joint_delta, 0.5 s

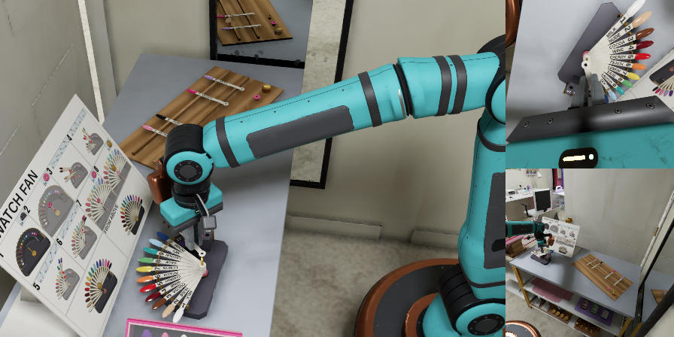R joints 4 5 105 0 69 54, 691 -44 851, 0 0 -100, 85 53 0, 8. Camera 697 738 1729, -11 -74 -66, -99 12 3

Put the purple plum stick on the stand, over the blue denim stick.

R500501503502495499492
